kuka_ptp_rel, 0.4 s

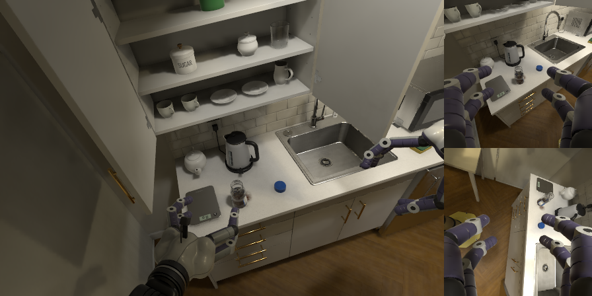R joints 112 53 -49 125 -61 93 -90, 432 -206 1378, 38 49 -78, 92 -15 36, 121, tips 29 -79 234, 29 68 234, -29 68 234, -29 -68 234. L joints 85 67 -45 123 -85 63 -80, 669 283 1340, 64 -62 -45, -73 -67 -10, 129, tips 29 80 235, 29 -75 235, -29 -75 235, -29 75 235. Torso joints 590. Camera 267 352 1981, 68 -27 -68, -49 -86 -15

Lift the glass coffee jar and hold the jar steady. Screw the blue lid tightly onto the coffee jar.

R: PTP_REL {A1 -11.18, A2 3.97, A3 0.31, A4 6.99, A5 -9.49, A6 -5.97, A7 -26.48}
R: GRIP(96.6)
R: SET_thumb({thumb_x 0.0, thumb_y 14.8, thumb_z 0.0})
R: SET_index({index_x 0.0, index_y -3.8, index_z 0.0})
R: SET_middle({middle_x 0.0, middle_y -3.8, middle_z 0.0})
R: SET_ring({ring_x 0.0, ring_y 3.8, ring_z 0.0})
L: PTP_REL {A1 -10.56, A2 -0.37, A3 -3.07, A4 -0.13, A5 -4.49, A6 -14.58, A7 -4.95}
L: GRIP(114.2)
L: SET_thumb({thumb_x 0.0, thumb_y -4.6, thumb_z 0.0})
L: SET_index({index_x 0.0, index_y 0.3, index_z 0.0})
L: SET_middle({middle_x 0.0, middle_y 0.3, middle_z 0.0})
L: SET_ring({ring_x 0.0, ring_y -0.3, ring_z 0.0})
